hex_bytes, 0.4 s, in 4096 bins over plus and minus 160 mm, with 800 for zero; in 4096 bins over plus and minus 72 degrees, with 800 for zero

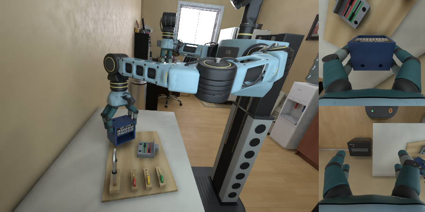R 41 108 847, 0 100 0, 6 0 -100, 112, tips 19 -66 131, 19 66 131, -19 66 131, -19 -66 131. L -121 295 486, 5 100 -5, -74 0 -67, 80, tips 19 47 131, 19 -48 131, -19 -48 132, -19 48 132. Base. Camera 394, 4 39 92, 100 -9 0

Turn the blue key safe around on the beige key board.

8008008008008008000008008008008008008008008008008008008007BB7D38198288025CC6BB800800800800800800800800800800800800800800800
